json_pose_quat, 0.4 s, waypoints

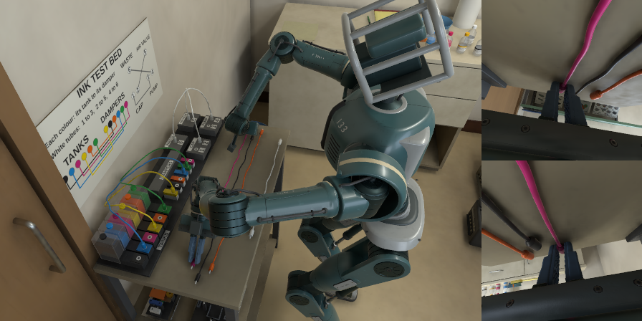R 460 -255 16, 0 -71 -70, 100 1 0, 10. L 457 331 16, -1 72 -70, -100 -1 0, 10. Base. Camera 142 836 986, 22 -67 -71, -96 -28 -3
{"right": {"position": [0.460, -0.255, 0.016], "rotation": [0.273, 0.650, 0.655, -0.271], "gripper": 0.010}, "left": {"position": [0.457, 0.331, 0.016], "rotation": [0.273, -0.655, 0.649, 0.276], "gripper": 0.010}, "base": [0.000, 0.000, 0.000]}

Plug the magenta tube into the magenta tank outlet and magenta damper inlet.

{"right": {"position": [0.490, -0.247, 0.131], "rotation": [0.137, 0.786, 0.572, -0.191], "gripper": 0.000}, "left": {"position": [0.479, 0.336, 0.114], "rotation": [0.141, -0.776, 0.585, 0.189], "gripper": 0.000}}
